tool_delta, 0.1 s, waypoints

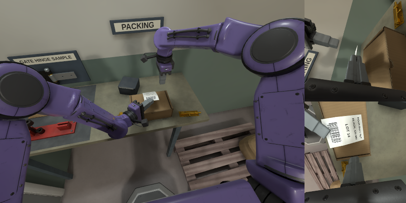R 52 416 485, 0 100 0, -20 0 98, 0. L -11 476 401, 64 11 76, 4 98 -17, 0. Base. Camera 630, 0 77 64, 100 0 0

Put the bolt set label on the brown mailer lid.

R501500500498500500500 L494524504494501494501 B500500500
